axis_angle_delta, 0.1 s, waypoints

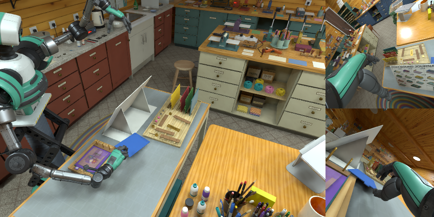R 502 -238 58, 42 63 -65, 35 55 76, 32, tips 15 23 125, 24 71 126, 6 70 125, -10 40 66, -22 39 60. L 506 224 585, 0 0 -100, -100 0 0, 96, tips 15 12 123, 21 -106 124, 4 -106 125, -13 -107 122, -28 -104 102. Base. Camera 642 -1019 977, 8 79 -61, 100 -9 1

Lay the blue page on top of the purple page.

right position: 1.0 1.2 -1.8; rotation: -0.07 0.80 -0.60 0.5; thumb: 0.0 0.0 0.0; ring: 0.0 0.0 -0.1; little: 0.0 0.0 0.0
left position: 0.0 0.0 0.0; rotation: -0.93 -0.16 -0.34 0.3
base: 0.0 0.0 0.0
